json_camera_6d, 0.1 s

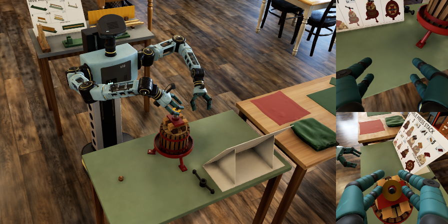R 52 -22 1595, 71 44 56, 21 62 -75, 24, tips 19 -21 130, 19 19 129, -19 27 131, -19 -27 131. L 205 -26 1957, 9 98 -19, -98 6 -17, 76, tips 19 46 131, 19 -46 131, -19 -46 131, -19 47 131. Base. Camera 2046, 5 -78 -62
{"right": {"position": [0.052, -0.022, 1.595], "rotation": [0.675, -0.653, -0.345, 0.214, 0.620, -0.755], "gripper": 0.024, "thumb": [0.019, -0.021, 0.130], "index": [0.019, 0.019, 0.129], "middle": [-0.019, 0.027, 0.131], "ring": [-0.019, -0.027, 0.131]}, "left": {"position": [0.205, -0.026, 1.957], "rotation": [0.153, -0.206, -0.967, -0.984, 0.062, -0.168], "gripper": 0.076, "thumb": [0.019, 0.046, 0.131], "index": [0.019, -0.046, 0.131], "middle": [-0.019, -0.046, 0.131], "ring": [-0.019, 0.047, 0.131]}, "base": [0.000, 0.000, 0.000]}

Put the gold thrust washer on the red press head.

{"right": {"position": [0.051, -0.021, 1.596], "rotation": [0.674, -0.653, -0.345, 0.213, 0.619, -0.756], "gripper": 0.024, "thumb": [0.019, -0.021, 0.130], "index": [0.019, 0.019, 0.129], "middle": [-0.019, 0.019, 0.129], "ring": [-0.019, -0.019, 0.129]}, "left": {"position": [0.205, -0.026, 1.957], "rotation": [0.152, -0.206, -0.967, -0.984, 0.062, -0.168], "gripper": 0.077, "thumb": [0.019, 0.047, 0.131], "index": [0.019, -0.046, 0.131], "middle": [-0.019, -0.046, 0.131], "ring": [-0.019, 0.047, 0.131]}, "base": [0.000, 0.000, 0.000]}
